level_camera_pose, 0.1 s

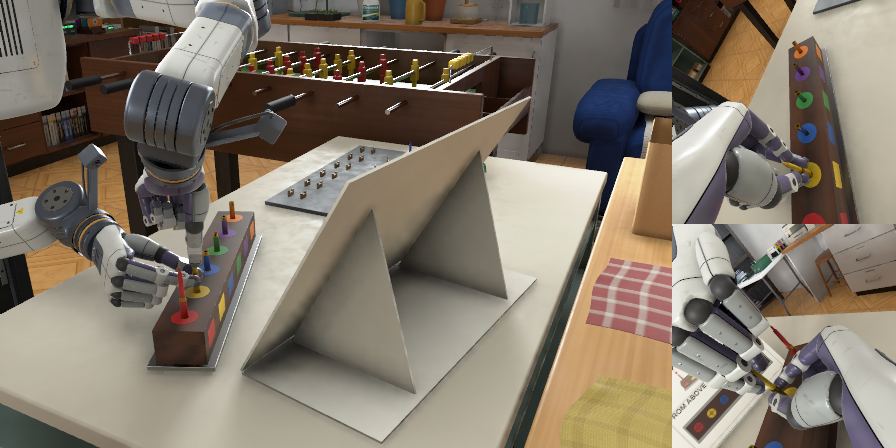R -183 376 707, 96 27 -4, -4 0 -100, 0, tips 15 37 124, 16 55 126, 7 45 63, -11 43 56, -22 42 51. L -177 339 707, 0 100 0, 32 0 -95, 5, tips 15 -33 124, 16 -60 127, 7 -45 63, -10 -43 56, -22 -41 51. Base. Camera 448, 0 40 92, 100 0 0
R454594427596527496496500400000t500500500i500500500m500500500r500500500l500500500 L456585427500600500532500405005t500500500i500500500m500500500r500500500l500500500 B500500500

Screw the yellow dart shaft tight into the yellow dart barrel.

Rt501509497i502490497l501499501 Lt500499500i500499499m500499504r500500503l501501504
